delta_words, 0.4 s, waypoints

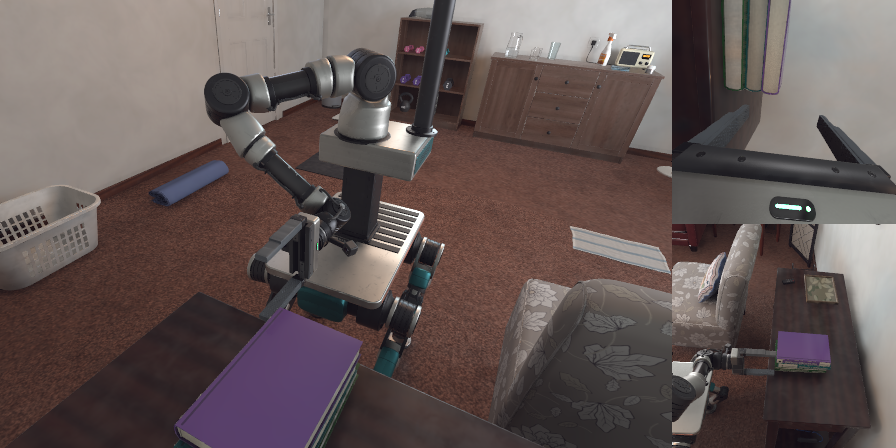R -97 456 515, -41 1 -91, 0 -100 0, 127. Camera 1267, 3 53 85, 100 -6 0

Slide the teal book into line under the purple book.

R right 12 up 24 away 36 cw 1 open 1
